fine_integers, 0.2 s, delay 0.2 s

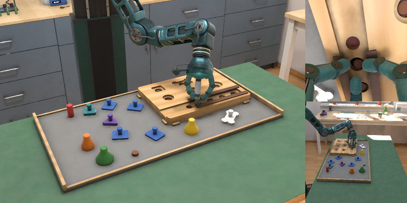R 491 234 62, 0 0 -100, -85 53 -1, 23, tips 0 -20 152, 17 10 151, -17 10 151. Base. Camera 1495 -284 699, -82 28 -50, 33 94 -2
49103,23411,6181,-15159,27500,-94,2321,0,-1951,15194,1736,1002,15083,-1746,1008,15121,0,0,0

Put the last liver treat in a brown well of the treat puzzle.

52513,17638,7164,-15276,27430,-89,2609,0,-2100,15194,1787,1053,15182,-1796,1058,15221,4,-2,2
